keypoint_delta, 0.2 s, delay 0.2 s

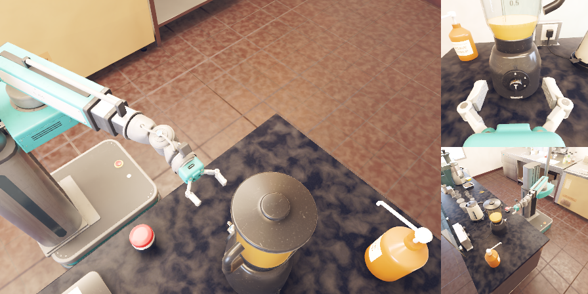R -17 721 353, 66 8 -75, -75 0 -66, 70. Camera 890, 0 83 56, 100 0 0

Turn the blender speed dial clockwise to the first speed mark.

R500541500500496500500496500
